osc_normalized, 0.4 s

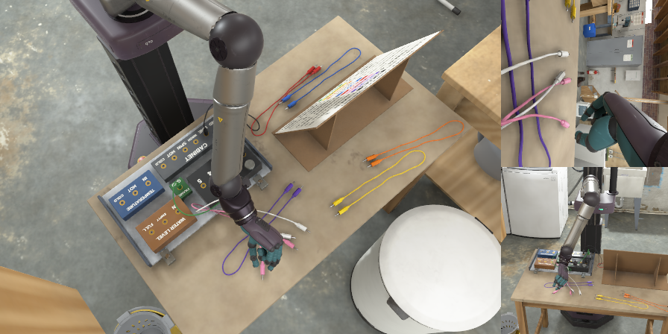R 676 -126 38, 45 -55 -70, 79 61 4, 11, tips 15 28 125, 15 65 126, 6 43 74, -10 40 66, -21 39 60. Base. Camera 845 -233 1149, -33 21 -92, 63 77 -5

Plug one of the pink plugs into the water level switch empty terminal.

[-0.004, -0.003, -0.118, -0.040, -0.044, -0.034, 0.77, 0.000, 0.000, 0.000, 0.000, 0.000, 0.000, 0.000, 0.000, 0.000, 0.000, 0.000, 0.000, 0.000, 0.000, 0.000, 0.000, 0.000, 0.000]
